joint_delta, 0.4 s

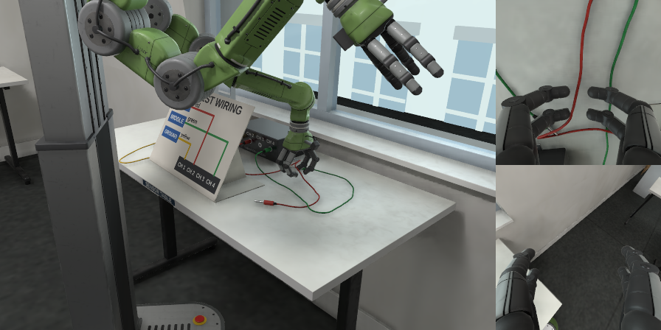R joints 23 -18 62 95 141 116 -143, 538 -391 462, 65 -28 -71, -22 -96 18, 126, tips 18 -74 147, 18 74 147, -18 74 147, -18 -74 147. L joints 1 -7 49 28 24 -83 49, 475 204 27, 0 0 -100, -90 -44 0, 23, tips 18 19 131, 18 -19 131, -18 -19 130, -18 20 131. Torso joints 828. Base. Camera 221 -1075 609, 7 92 -39, 100 -8 0

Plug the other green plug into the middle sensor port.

R499501500499500500501500r500500500 L548549493466509497606499t500501500i500500500m500500500r500501500 B500500500
